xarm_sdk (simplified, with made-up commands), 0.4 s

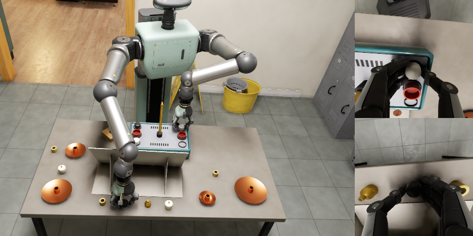R 652 -389 23, 0 1 -100, -34 -94 -1, 34, tips 0 -26 145, 23 25 146, 0 25 147, -23 25 146. L 325 15 92, 1 0 -100, 34 94 0, 28, tips 0 22 145, 23 -18 146, 0 -24 147, -23 -19 146. Base. Camera 1466 -585 1245, -68 34 -65, 37 92 9
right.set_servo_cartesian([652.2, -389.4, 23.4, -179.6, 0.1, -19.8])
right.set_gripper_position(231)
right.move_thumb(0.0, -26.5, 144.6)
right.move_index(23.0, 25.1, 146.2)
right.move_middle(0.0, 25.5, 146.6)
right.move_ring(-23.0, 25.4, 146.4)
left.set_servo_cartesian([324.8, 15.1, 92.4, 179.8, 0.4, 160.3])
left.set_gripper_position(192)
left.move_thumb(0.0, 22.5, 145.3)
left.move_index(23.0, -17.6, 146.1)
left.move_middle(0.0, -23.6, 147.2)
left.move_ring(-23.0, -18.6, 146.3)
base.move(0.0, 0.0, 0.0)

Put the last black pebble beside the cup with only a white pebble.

right.set_servo_cartesian([651.7, -389.5, 22.8, -179.6, 0.1, -19.8])
right.set_gripper_position(98)
right.move_thumb(0.0, -20.4, 143.8)
right.move_index(23.0, 21.5, 146.4)
right.move_middle(0.0, 20.4, 146.7)
right.move_ring(-23.0, 20.9, 146.5)
left.set_servo_cartesian([325.0, 15.8, 91.0, 179.7, 0.4, 160.3])
left.set_gripper_position(92)
left.move_thumb(0.0, 16.3, 143.6)
left.move_index(23.0, -17.0, 146.1)
left.move_middle(0.0, -17.4, 145.9)
left.move_ring(-23.0, -17.9, 146.3)
base.move(-0.1, 0.1, 0.0)
